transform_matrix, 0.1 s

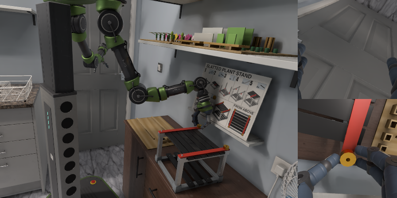R 467 -569 1009, 0 9 -100, 4 100 9, 24, tips 0 -21 145, 12 20 147, -12 20 147. L 531 686 1111, 33 34 -88, -94 6 -33, 126, tips 0 75 145, 12 -74 147, -12 -74 147. Base. Camera -440 -1066 1471, 66 68 -32, 73 -67 8
right matrix: -0.999 0.036 -0.002 0.467 0.036 0.995 0.092 -0.569 0.005 0.092 -0.996 1.009; gripper: 0.024; thumb: 0.000 -0.021 0.145; index: 0.012 0.020 0.147; middle: -0.012 0.020 0.147
left matrix: 0.060 -0.941 0.334 0.531 -0.937 0.063 0.344 0.686 -0.344 -0.333 -0.878 1.111; gripper: 0.126; thumb: 0.000 0.075 0.145; index: 0.012 -0.074 0.147; middle: -0.012 -0.074 0.147
base: 0.000 0.000 0.000

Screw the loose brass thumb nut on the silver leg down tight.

right matrix: -0.964 -0.266 -0.019 0.467 -0.266 0.960 0.084 -0.570 -0.005 0.086 -0.996 1.010; gripper: 0.021; thumb: 0.000 -0.020 0.144; index: 0.012 0.019 0.146; middle: -0.012 0.019 0.146
left matrix: 0.060 -0.941 0.334 0.531 -0.937 0.063 0.344 0.685 -0.345 -0.334 -0.877 1.111
